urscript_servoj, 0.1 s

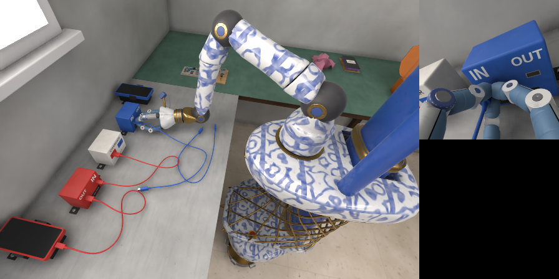R joints 25 66 12 112 -33 -74 141, 662 -34 851, 96 24 -14, 1 -54 -84, 2, tips 0 -4 144, 6 6 145, -10 10 146. Torso joints 537. Base. Camera 297 497 1447, 9 -64 -76, -98 -19 5
servoj([0.4442, 1.1508, 0.2031, 1.9557, -0.5833, -1.2928, 2.4598])
rq_move(252)
set_thumb([0.000, -0.004, 0.144])
set_index([0.006, 0.006, 0.145])
set_middle([-0.010, 0.010, 0.146])
set_torso([0.537])
set_base([0.000, 0.000, 0.0000])

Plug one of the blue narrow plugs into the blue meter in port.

servoj([0.4342, 1.1614, 0.2105, 1.9338, -0.5735, -1.2887, 2.4557])
rq_move(255)
set_thumb([0.000, 0.008, 0.137])
set_index([0.001, 0.000, 0.142])
set_middle([0.002, -0.004, 0.138])
set_base([0.000, 0.000, 0.0003])
